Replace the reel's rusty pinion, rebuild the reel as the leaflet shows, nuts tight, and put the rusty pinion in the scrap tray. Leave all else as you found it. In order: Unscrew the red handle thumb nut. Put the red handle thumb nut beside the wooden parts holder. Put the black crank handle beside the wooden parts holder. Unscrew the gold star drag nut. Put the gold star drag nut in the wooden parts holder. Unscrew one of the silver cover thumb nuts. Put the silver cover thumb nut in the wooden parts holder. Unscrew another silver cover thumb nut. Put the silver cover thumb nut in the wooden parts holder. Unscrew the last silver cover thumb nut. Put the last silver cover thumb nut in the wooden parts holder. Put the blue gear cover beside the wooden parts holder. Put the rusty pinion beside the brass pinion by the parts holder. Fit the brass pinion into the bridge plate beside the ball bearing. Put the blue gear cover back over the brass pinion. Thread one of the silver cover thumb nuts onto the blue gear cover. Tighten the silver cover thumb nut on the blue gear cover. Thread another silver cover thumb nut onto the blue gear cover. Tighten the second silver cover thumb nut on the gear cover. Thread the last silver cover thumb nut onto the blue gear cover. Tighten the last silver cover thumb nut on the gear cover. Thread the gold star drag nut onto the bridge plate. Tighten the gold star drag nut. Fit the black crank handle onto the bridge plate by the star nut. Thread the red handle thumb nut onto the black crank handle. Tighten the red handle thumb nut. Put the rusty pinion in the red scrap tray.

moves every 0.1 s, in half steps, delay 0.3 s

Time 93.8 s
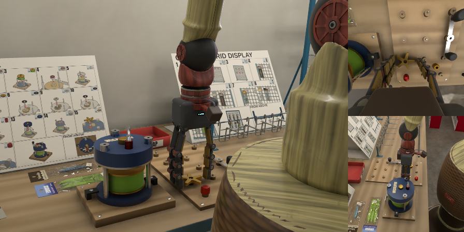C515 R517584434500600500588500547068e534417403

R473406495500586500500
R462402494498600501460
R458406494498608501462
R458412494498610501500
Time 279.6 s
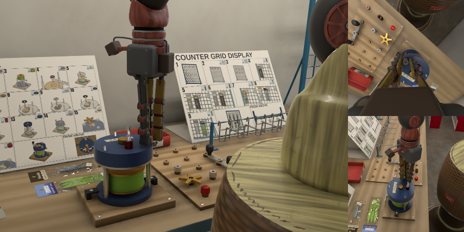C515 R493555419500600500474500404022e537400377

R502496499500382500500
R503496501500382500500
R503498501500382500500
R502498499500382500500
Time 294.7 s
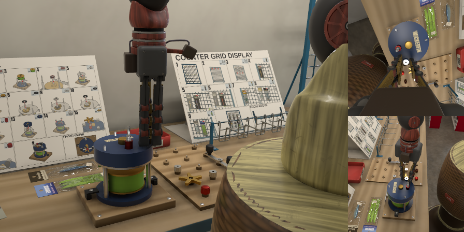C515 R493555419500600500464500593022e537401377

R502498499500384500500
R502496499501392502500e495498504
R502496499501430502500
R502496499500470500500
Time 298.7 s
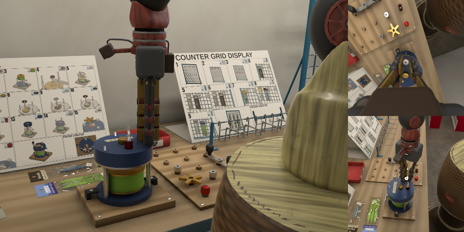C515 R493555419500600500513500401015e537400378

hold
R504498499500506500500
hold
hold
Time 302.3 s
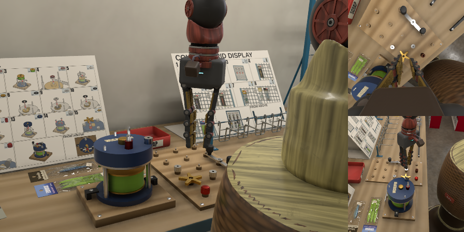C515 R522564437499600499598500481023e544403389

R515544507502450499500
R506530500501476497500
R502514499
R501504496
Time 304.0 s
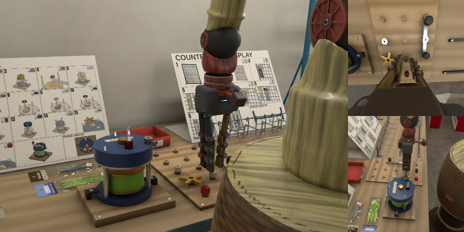C515 R530579442500600500588500548023e544413404

hold
R501510497
R501520497
R501524497
R502516499
hold
R501500497
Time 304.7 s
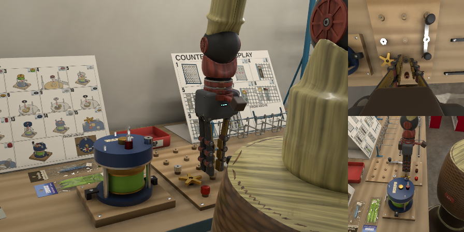C515 R530582441500600499588500548023e543414406

hold
R501498497500500500486
hold
hold
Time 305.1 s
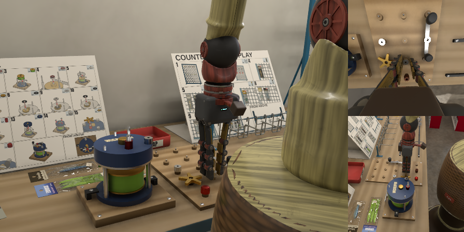C515 R530584442500600500588500548023e542416407

hold
hold
hold
hold
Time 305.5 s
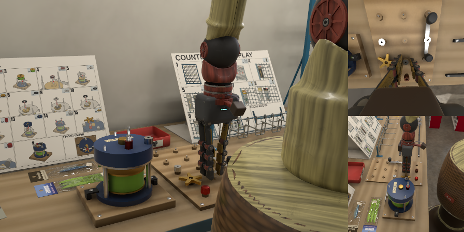C515 R530584442500600499588500548022e542416408

hold
hold
hold
hold
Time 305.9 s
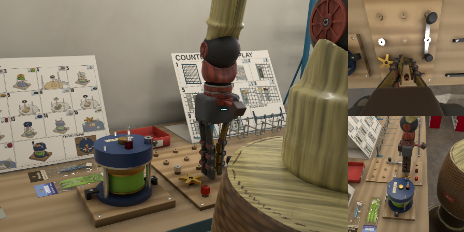C515 R530584442500600499588500548015e542416408

hold
R501478497
R499458496503496501500
R496438495501482502500
R490432489500460500500
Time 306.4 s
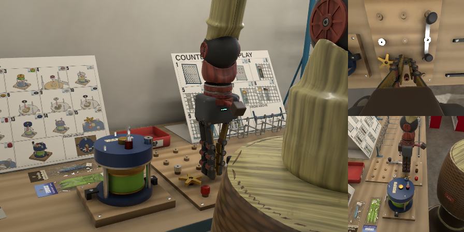C515 R530584442500600499588500548015e542416408

R470428481499428498500
R449430469499402498500
R433432460500390500500
R427434456498386501500
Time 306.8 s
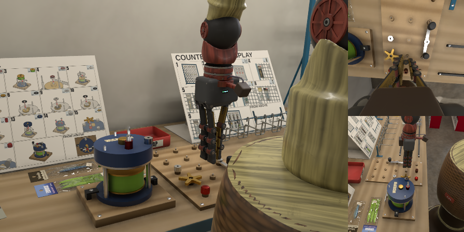C515 R528572440500600501577500564015e545409399

R427434456498384501500
R427434456498384501500
R427434454498386501500
R427436454498386501500
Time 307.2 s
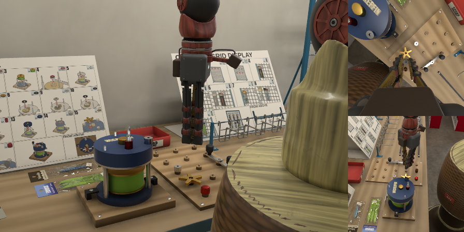C515 R515558433501600501511499599015e544402385

R424442453498384501500
R420450452496384501500
R414464450496386501500
R412478448498386501500
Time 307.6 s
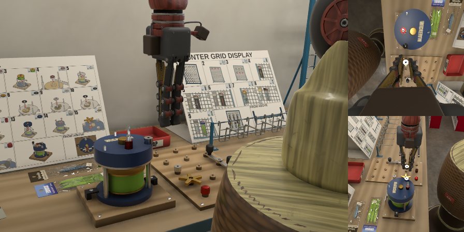C515 R500546424501600501436500577015e545397374

R414492450499384503500
R422500453499384503500
R446514468498386501500
R470524481498392501500
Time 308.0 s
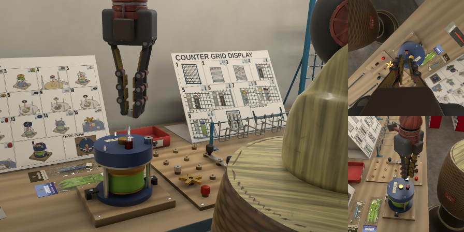C515 R483539414501600501400501507015e542395369

R491526493498426501500
R499518498499464503500
hold
hold
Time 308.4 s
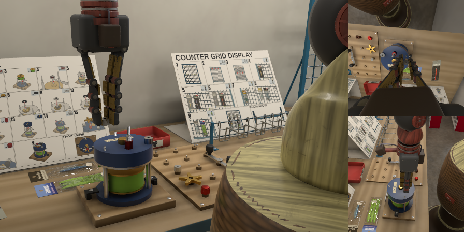C515 R473543408501600500424501435015e535397370

hold
hold
hold
hold
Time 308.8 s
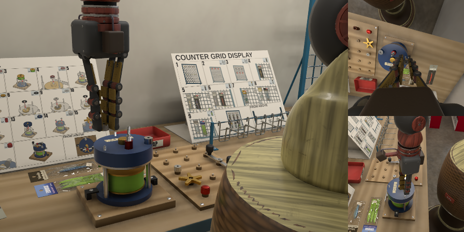C515 R473545408500600500429500429015e534398371

R503498501
R503498503
hold
hold
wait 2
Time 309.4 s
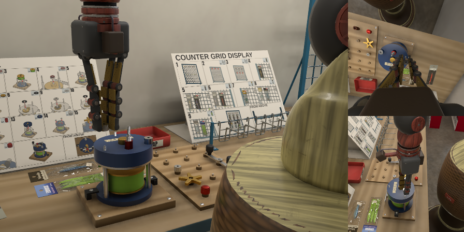C515 R473545408500600500429500430015e533398371

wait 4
R503512501
R503528501
R502538499
R500536500
R502528499
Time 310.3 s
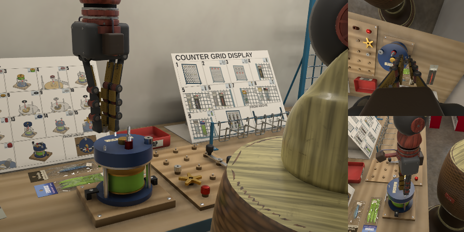C515 R473547408500600500429500430015e533399372

R504518501
hold
R502500499
hold
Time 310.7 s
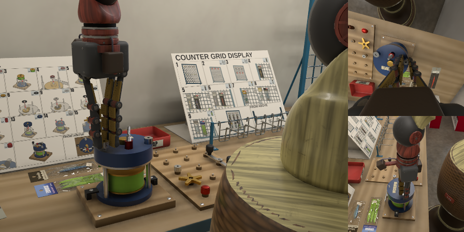C515 R473554408501600500429500430015e528402375

hold
R503500501501546502500
R503500501501592502500
R503498501500616500500
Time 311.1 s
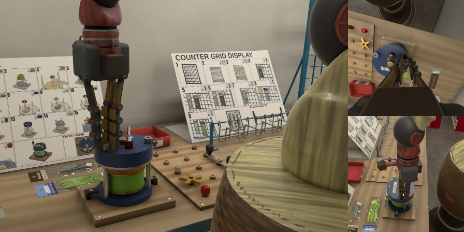C515 R473555408500600500429500430015e527402375

R503498501498618501500
R503498501498620501500
R503498501498618501500
R503498501500618500500
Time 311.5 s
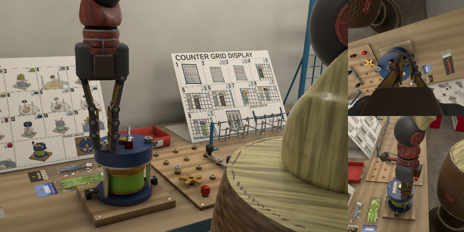C515 R473555408500600500401500483015e527402375

R503498501500618500500
R503498501498618501500
R503498501498618501500
R503498501498620501500
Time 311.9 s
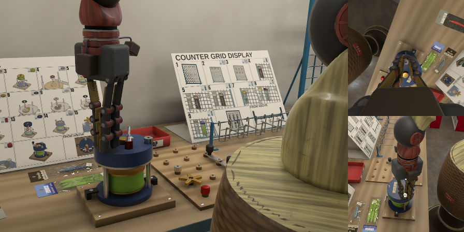C515 R473555408500600500421500562015e527402375

R503498501500620500500
R503498501500618500500
R503498501498618501500
R503498501498618501500
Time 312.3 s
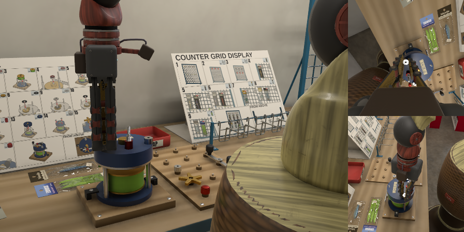C515 R473555408500600500493500600015e527402375

R502498499500618500500
R502498499501618502500
R502498499499618503500
R502498499499618503500
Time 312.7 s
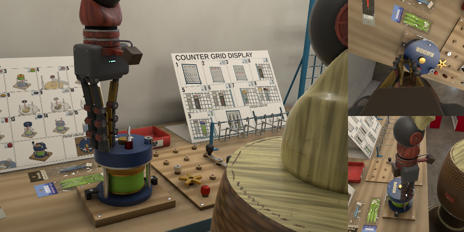C515 R473555408500600500569500572015e527402375

R502498499498618501500
R502498499498620501500
R502498499500620500500
R502498499500618500500
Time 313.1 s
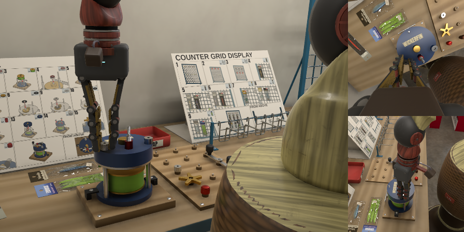C515 R473555408500600500600500498015e527402375

R502498499501618502500
R502498499499618503500
R502498499498618501510
R502498499500618500507
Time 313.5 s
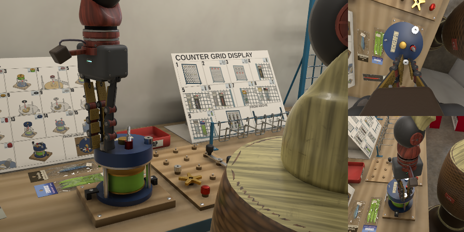C515 R473555408500600500565500424015e527402375

R502498499500610500500
R502498499500572500500
R503496501500530500500
hold
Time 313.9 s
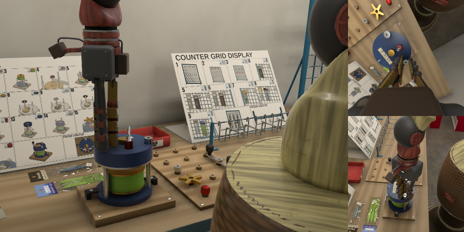C515 R473555408500600500488500401018e527402375

hold
hold
hold
R502498499500454500500
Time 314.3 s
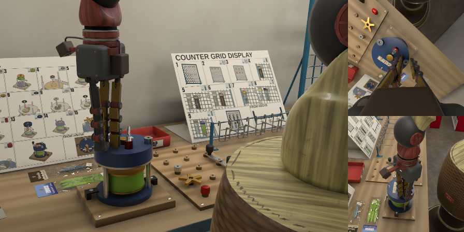C515 R473555408500600500466500406022e527402375

R502498499500408500500
R502498499500384500500
R503496501500382500500
R503496501500380500500
R503496501500382500500
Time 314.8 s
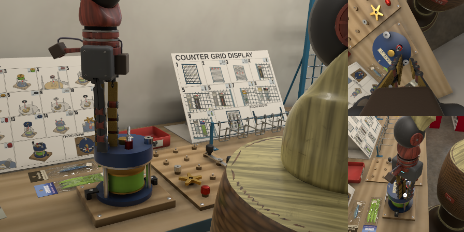C515 R473555408500600500506500400022e527402375

R503498501500382500500
R503498501500382500500
R502498499500382500500
R502498499500382500500
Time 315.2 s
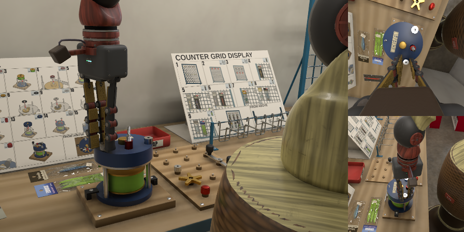C515 R473555408500600500578500438022e527402375

R503498501500382500500
R503496501500382500500
R503496501500382500500
R502496499500380500500
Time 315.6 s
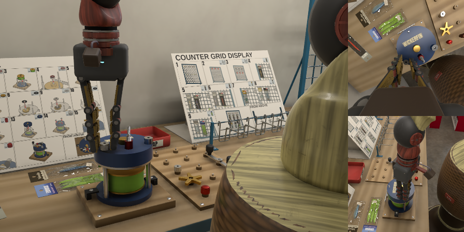C515 R473555408500600500599500516022e527402375

R502498499500380500500
R502498499500382500500
R503498501501382502500
R503498501501382502500
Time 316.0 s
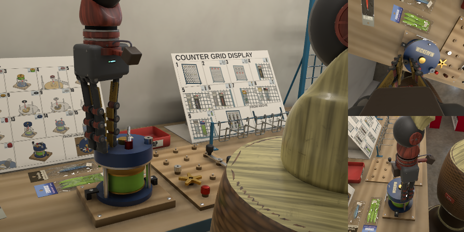C515 R473555408500600500554500584022e527402375

R502496499502382499500
R502496499502382499500
R502496499500382500500
R502498499500382500500
